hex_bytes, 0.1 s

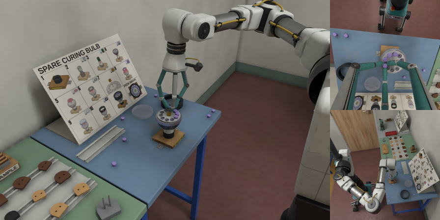R 25 522 769, -5 100 -6, -84 -8 -54, 12, tips 0 -12 199, 10 6 199, -12 7 199. Base. Camera 644, 0 57 82, 100 0 0

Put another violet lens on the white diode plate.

800801808800800800FFF8007F380681A80580B7F1809807800800800
